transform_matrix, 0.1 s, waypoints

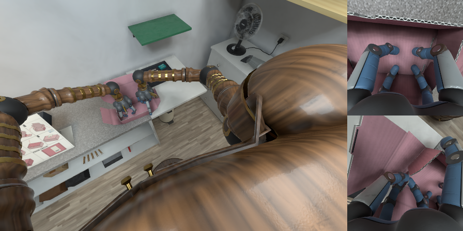R 678 -129 50, 4 0 -100, 24 97 1, 0, tips 0 3 172, 116 -1 176, -3 20 178, -14 1 180. L 693 45 21, 0 0 -100, -71 70 0, 58, tips 0 38 179, 38 4 179, 0 -39 179, -38 0 179. Base. Camera 91 -33 848, 41 -24 -88, -51 -86 0
right matrix: -0.971 0.237 0.039 0.678 0.237 0.972 -0.002 -0.129 -0.038 0.007 -0.999 0.050; gripper: 0.000; thumb: 0.000 0.003 0.172; index: 0.116 -0.001 0.176; middle: -0.003 0.020 0.178; ring: -0.014 0.001 0.180
left matrix: -0.704 -0.710 0.002 0.693 -0.710 0.704 -0.004 0.045 0.001 -0.004 -1.000 0.021; gripper: 0.058; thumb: 0.000 0.038 0.179; index: 0.038 0.004 0.179; middle: 0.000 -0.039 0.179; ring: -0.038 0.000 0.179
base: 0.000 0.000 0.000

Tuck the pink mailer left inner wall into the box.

right matrix: -0.967 0.254 0.037 0.679 0.254 0.967 -0.002 -0.125 -0.037 0.007 -0.999 0.049; thumb: -0.001 0.012 0.165; index: 0.114 -0.001 0.177; middle: -0.002 0.005 0.170; ring: -0.002 0.000 0.174
left matrix: -0.711 -0.703 -0.005 0.691 -0.703 0.711 0.002 0.047 0.002 0.005 -1.000 0.009; gripper: 0.078; thumb: 0.000 0.048 0.179; index: 0.051 -0.002 0.180; middle: 0.002 -0.049 0.181; ring: -0.049 0.001 0.181
base: 0.000 0.000 -0.001
